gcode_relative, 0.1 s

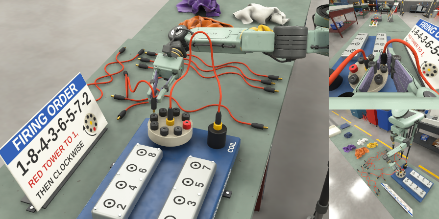R 640 524 176, -9 94 -33, 100 10 1, 15. Base. Camera 124 1543 911, 35 -74 -57, -90 -43 0

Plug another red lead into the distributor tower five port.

G91 G1 X-0.4 Y-0.3 Z-2.8 A0.0 B0.0 C0.0 S0.1
